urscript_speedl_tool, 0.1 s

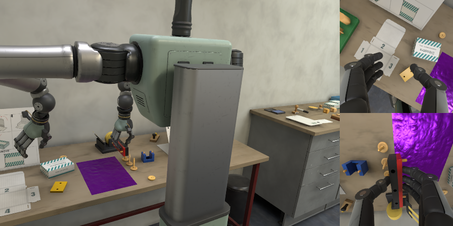R -205 545 1250, -5 100 7, -86 -1 -52, 21, tips 0 -20 144, 23 19 146, 0 19 146, -23 19 146. L -527 474 990, -36 90 23, 56 1 83, 62, tips 0 41 145, 23 -39 147, 0 -39 147, -23 -38 146. Base. Camera 669, 2 28 96, 100 -7 0

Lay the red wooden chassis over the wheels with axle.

speedl(in_tool([0.062, -0.077, -0.003, -0.02, -0.01, -0.03]), a=5) # right
rq_move(241) # right
set_thumb([0.000, 0.000, 0.000]) # right
set_index([0.000, 0.000, 0.000]) # right
set_middle([0.000, 0.000, 0.000]) # right
set_ring([0.000, 0.000, 0.000]) # right
speedl(in_tool([0.000, 0.000, 0.000, 0.00, 0.00, 0.00]), a=5) # left
rq_move(128) # left
set_thumb([0.000, 0.000, 0.000]) # left
set_index([0.000, 0.000, 0.000]) # left
set_middle([0.000, 0.000, 0.000]) # left
set_ring([0.000, 0.000, 0.000]) # left
set_base([0.000, 0.000, 0.00])
